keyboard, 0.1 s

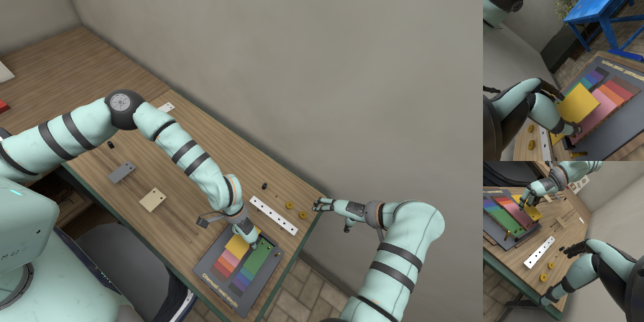R 318 574 176, 0 100 0, -79 0 61, 81, tips 13 -10 103, 18 89 104, 3 90 105. L 82 652 129, 0 100 -1, -79 1 62, 35, tips 12 -5 105, 13 -69 105, 6 -37 53. Base. Camera 1599, 10 85 51, 99 -11 0

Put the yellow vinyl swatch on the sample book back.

L> f8 x14
